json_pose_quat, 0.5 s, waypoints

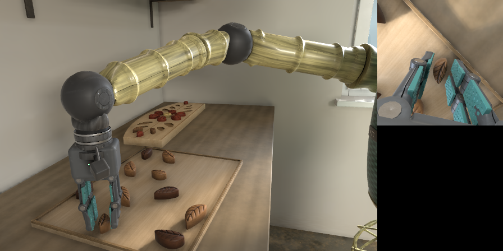R 756 345 43, 0 0 -100, 93 36 0, 32. Base. Camera 465 766 362, 25 -92 -29, -97 -26 -2
{"arm": {"position": [0.756, 0.345, 0.043], "rotation": [0.001, -0.567, -0.823, 0.000], "gripper": 0.032}, "base": [0.000, 0.000, 0.000]}

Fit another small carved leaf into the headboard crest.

{"arm": {"position": [0.756, 0.345, 0.035], "gripper": 0.013}}
